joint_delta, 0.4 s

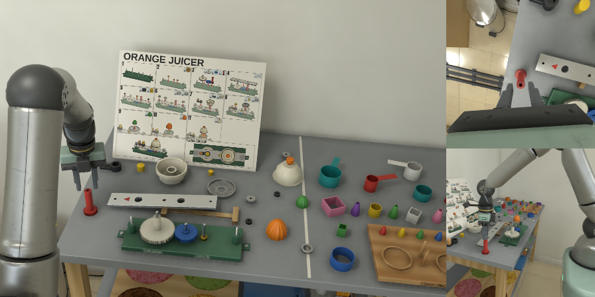R joints 0 27 8 108 -5 46 -9, 524 56 100, 0 0 -100, 34 -94 0, 32. Torso joints 532. Base. Camera -473 -351 990, 81 4 -59, 9 -99 5

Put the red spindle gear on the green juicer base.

R498525496513495462503500
